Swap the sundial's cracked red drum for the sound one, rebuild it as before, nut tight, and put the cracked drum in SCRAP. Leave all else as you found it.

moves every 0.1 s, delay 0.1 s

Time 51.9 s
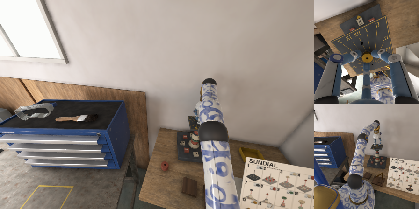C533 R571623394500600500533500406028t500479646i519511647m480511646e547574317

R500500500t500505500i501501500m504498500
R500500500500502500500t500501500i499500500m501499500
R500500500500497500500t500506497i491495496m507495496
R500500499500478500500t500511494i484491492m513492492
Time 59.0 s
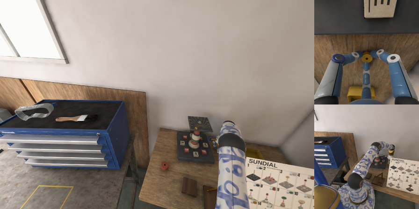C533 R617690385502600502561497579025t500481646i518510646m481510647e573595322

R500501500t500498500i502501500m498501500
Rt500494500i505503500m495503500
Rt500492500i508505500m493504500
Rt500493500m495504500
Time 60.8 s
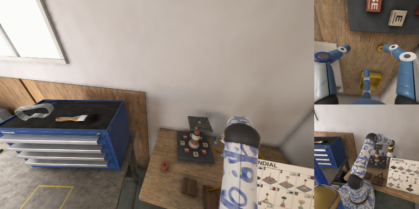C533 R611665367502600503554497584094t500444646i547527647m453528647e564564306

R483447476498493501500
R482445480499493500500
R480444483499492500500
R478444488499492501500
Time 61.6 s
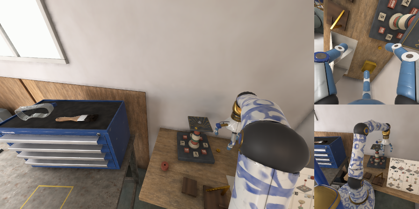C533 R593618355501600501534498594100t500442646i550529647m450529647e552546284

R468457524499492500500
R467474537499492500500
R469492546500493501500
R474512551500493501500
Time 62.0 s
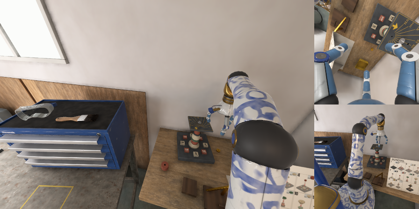C533 R580603367501600501522499597100t500442646i550529647m450529647e551551293

R481527550500494500500
R486537546500494500500
R489539540500495500500
R493531530501497500500
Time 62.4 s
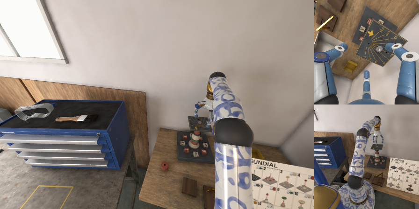C533 R572615387500600500514500599100t500442646i550529647m450529647e552566311

R496522520
R498511509501499500500
hold
hold
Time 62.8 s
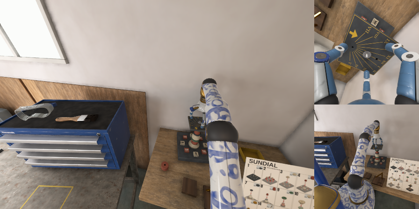C533 R571623394500600500511500599100t500442646i550529647m450529647e552571315

hold
hold
Rt500497501i503502500m497501500
Rt500483500i514508499m486508499
Rt500466493i531518493m470517493
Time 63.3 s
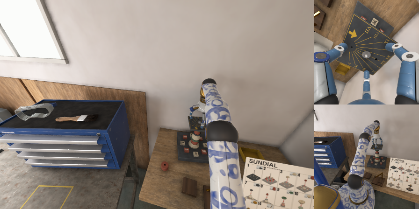C533 R571623394500600501511499599108t500437647i554531647m446531647e552571315

Rt500457483i539523484m461523484
Rt500466482i533519482m467519482
hold
Rt500490492
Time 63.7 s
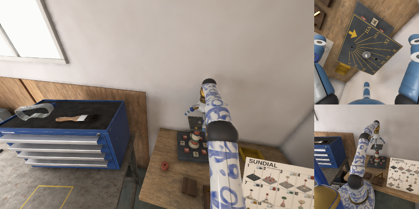C533 R571623394500600501511499599142t500398634i593554631m407554631e552571315

Rt500492493
Rt500498497
R501501501500500501500t500503502i497498502m503498502
R501505502t500509507i491495506m509495506
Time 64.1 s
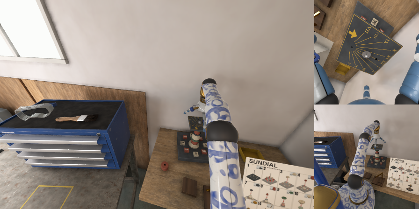C533 R571623394500600501511499599142t500391627i595555629m405555629e552572315

R502510503501500502500t500502501i498499502m502499502
R502514502t500509506i489494508m511494508
R501515501t500504504i496498503m504498503
R500514500t500504504i497498502m503498502
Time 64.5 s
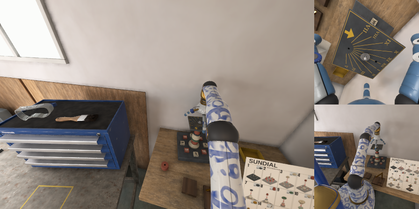C533 R571628395498600501511499599142t500400634i586549636m414550636e553572315

R500511500t500503503i498499501m501499501
R500506500t500505504i494496505m506496505
R500502500t500505504i494496505
Rt500505504i495497504m507496505
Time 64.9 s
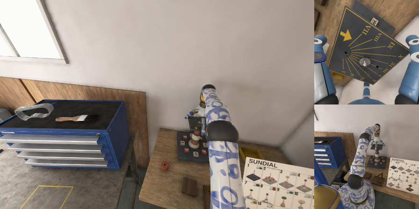C533 R571632395498600501511499599142t500404638i582547639m418547639e552572315

Rt500505504i494497504m506497504
Rt500505504i495497504m503499502
Rt500505503i499500500m501500500
Rt500506503
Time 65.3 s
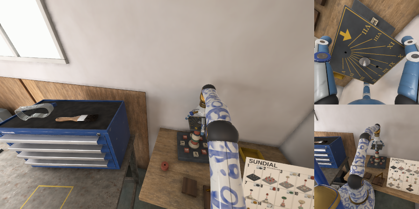C533 R571632395498600502511499599142t500410643i579545642m420546641e552572315

Rt500505502
Rt500504502
Ri500501500m500501500
Rt500502501
Rt500502501
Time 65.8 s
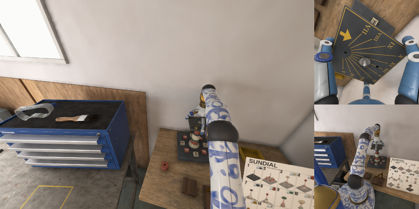C533 R571632395498600501511499599142t500417646i580547640m420547640e552572315

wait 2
R500500499t500499499
R500500498t500509503i482490508m518489508
R500499497t500526506i462477511m539477511
R500500496t500543505i442466506m559466506
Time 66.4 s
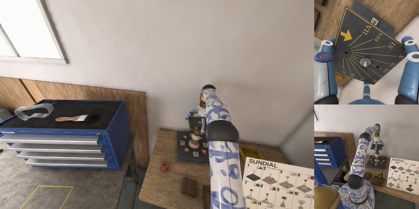C533 R571631394498600502511499599142t500421647i577544642m423543642e552571314

R500500495t500541503i441467504m559468504
R499501496i440471503m558471503
R499501497i439476502m559477501
R500501498i438479501m561480501
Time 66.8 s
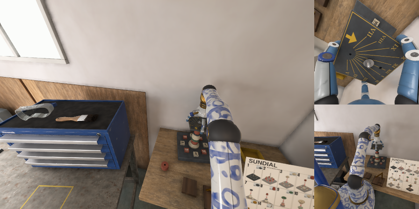C533 R571631393498600501511499599139t500433649i575535643m426534644e552569313

R500501497t500528501i439480502m561481501
R500501497
R500500497t500526501i439480503m561481502
hold
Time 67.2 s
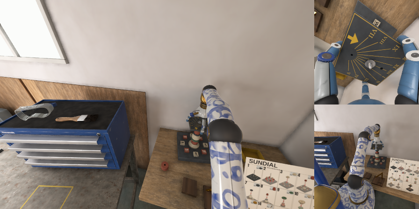C533 R571631391498600501511499599139t500435650i575538643m426537644e551567312

Rt500523501i438479503m561481502
hold
Rt500522501i437480503m562481502
hold
Rt500520500i436480502m563482501
R500497500
R501492501t500519501i435481502m563483501
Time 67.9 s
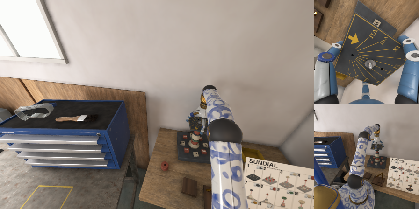C533 R571631391498600501511499599139t500436650i575539643m426538644e552568312

R501484501t500518501m564483501
R500479500t500518501m564484501
R500477500t500517501i434482502
R499479497500502500500m565485501
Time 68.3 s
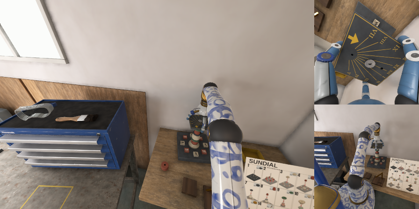C533 R571626392498600501511499599139t500435650i575539643m426538644e552568312

R493479484500506500500t500516501i434483501
R486482469500512500500t500515501i433483501
R479490455501519500500t500514501i433484501m565486500e477457455
R475501447500525500500m566487500
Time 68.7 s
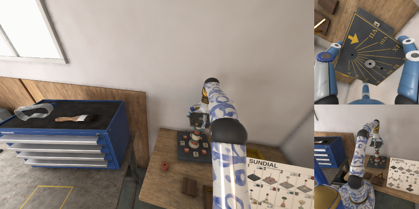C533 R567619383499600502524499597139t500435650i575539643m426538644e546556300

R474513445500530500500t500513501i432484501
R476522448499533500500t500512501i432485501
R478531452499536500500
R479536456499537500500
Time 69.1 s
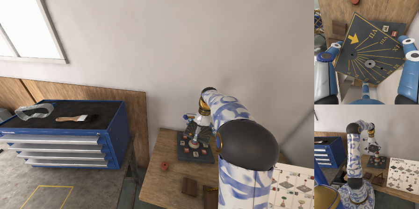C533 R556626361499600502565499576140t500435650i575539643m426538644e540544280

R481541460499538500500
R482545463499538500500
R484549467499537500500i431485500
R485551471499536501500
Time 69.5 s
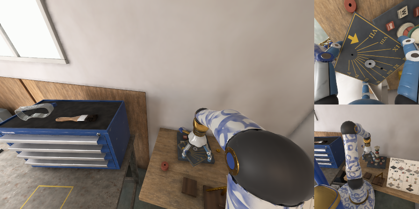C533 R548645344500600501596499529140t500435650i575539643m426538644e538542273

R487552474500534501500
R489553476500532500500
R490551478500527500500
R491548482500521500500
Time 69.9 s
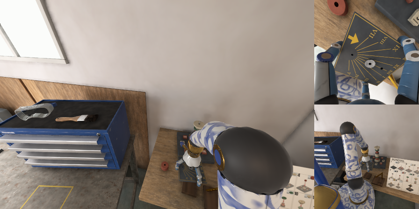C533 R543669333500600501598500480140t500435650i575539643m426538644e533545282

R494535488500514500500
R497522492500508500500
R499509496500503500500
hold
